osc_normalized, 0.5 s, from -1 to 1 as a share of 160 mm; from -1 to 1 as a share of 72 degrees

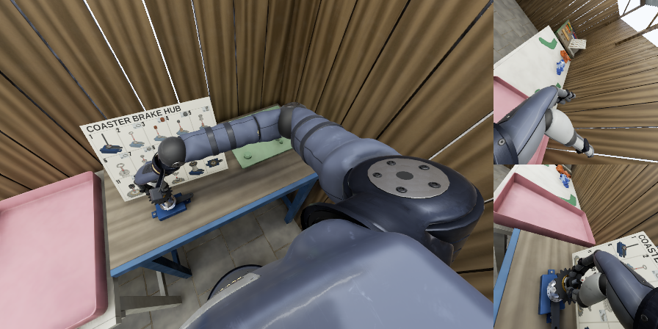R 498 26 984, 3 3 -100, 64 77 4, 17, tips 15 28 124, 24 60 125, 7 61 126, -10 43 56, -22 41 51. L 477 444 1338, 100 1 7, -2 -92 40, 96, tips 15 12 123, 21 -106 124, 4 -106 125, -13 -107 122, -28 -104 102. Base. Head -36 55. Camera 109 -42 1518, 47 -34 -82, -59 -80 0

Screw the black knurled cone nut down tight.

[-0.001, 0.003, 0.001, -0.001, 0.003, -0.412, 0.96, 0.000, 0.000, 0.000, 0.000, 0.000, 0.000, 0.000, 0.000, 0.000, 0.000, 0.000, 0.000, 0.000, 0.000, 0.000, 0.000, 0.000, 0.000, 0.000, 0.000, 0.000, -1.00, 0.000, 0.000, 0.000, 0.000, 0.000, 0.000, 0.000, 0.000, 0.000, 0.000, 0.000, 0.000, 0.000, 0.000, 0.000, 0.000, 0.000, 0.000, 0.000, 0.000]
